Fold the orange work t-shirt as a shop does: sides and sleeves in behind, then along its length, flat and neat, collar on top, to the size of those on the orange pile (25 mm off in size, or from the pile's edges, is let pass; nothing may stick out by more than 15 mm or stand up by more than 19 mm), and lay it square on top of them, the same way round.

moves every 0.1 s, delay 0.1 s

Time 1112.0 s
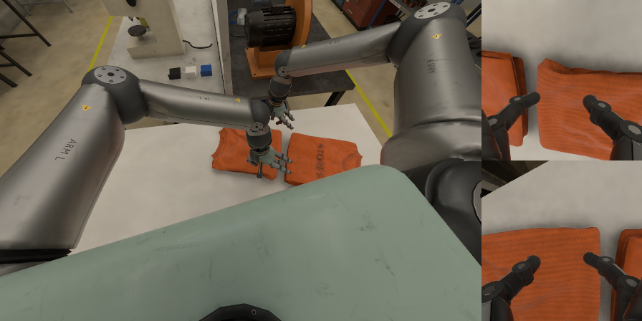C564 R537655378503599514598500479060t500460645i523603629m500539647r477602629e588543335 L524654321518598503404517523060t500540645i523397629m500462647r477398629e445552308

R492505501t500487500m500512500 L491504505500500503500t500513500m500488500
R492505501t500487500m500512500 L491505505500499503500t500513500m500488500
R491505501501500500500t500487500m500512500 L492505505501499503500t500513500m500488500
R491506501t500487500m500512500 L491506505501500503500t500513500m500488500
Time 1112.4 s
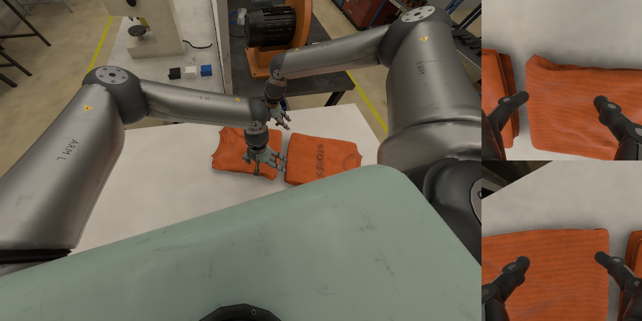C564 R534657379503599515598500479085t500448645i523603629m500551647r477602629e585544336 L521656324515599504403514522085t500552645i523397629m500449647r477398629e445552308

R492506501501500500500t500489500m500510500 L491506504501500503500t500511500m500490500
R493506502 L492507504501500503500
R494507501501500500500 L493507504501500503500t500504499
R494507501 L494507503501500503500
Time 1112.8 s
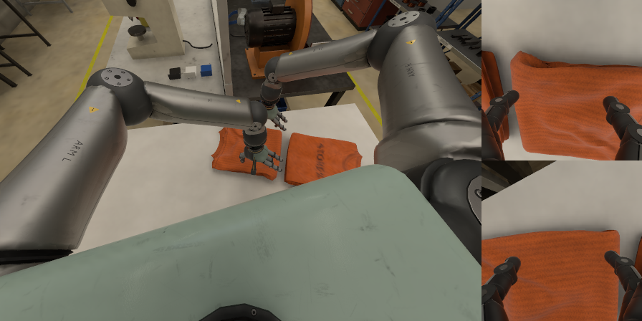C564 R531661380503599516598501479108t500437646i523603629m500563647r477602629e581547337 L517660327510599505403508522108t500563646i523397629m500438647r477398629e447553308

R494507501501500499500 L495508503501500503500
R495507501 L495508502501500503500
R496508500 L495508502501499503500e503509498
R496508500 L496508501e504513499
